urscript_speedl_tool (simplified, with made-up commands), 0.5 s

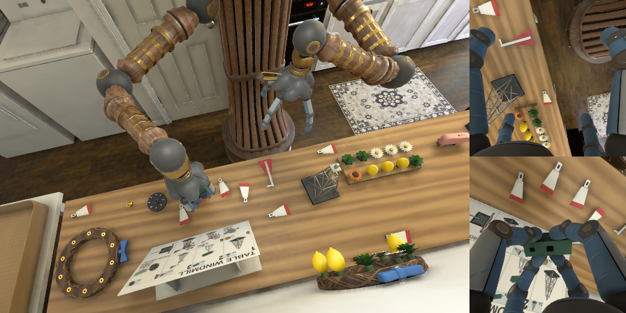R -197 711 233, -1 100 0, 100 1 -8, 29, tips 0 -26 177, 23 -6 175, -6 23 175, -23 8 175. L 132 646 527, -10 100 1, -67 -7 74, 195, tips 0 110 179, 110 0 179, 0 -110 179, -110 0 179. Base. Camera 1754, -8 88 46, 100 9 0

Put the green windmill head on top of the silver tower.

right: speedl(in_tool([0.054, 0.224, -0.051, 0.01, 0.00, -0.64]), a=5)
right: rq_move(236)
right: set_thumb([-0.002, 0.003, -0.001])
right: set_index([0.000, 0.000, 0.000])
right: set_middle([0.000, 0.000, 0.000])
right: set_ring([0.000, 0.000, 0.000])
left: speedl(in_tool([0.000, 0.000, 0.000, 0.00, 0.00, 0.00]), a=5)
left: rq_move(0)
left: set_thumb([0.000, 0.000, 0.000])
left: set_index([0.000, 0.000, 0.000])
left: set_middle([0.000, 0.000, 0.000])
left: set_ring([0.000, 0.000, 0.000])
set_base([0.000, 0.000, 0.000])
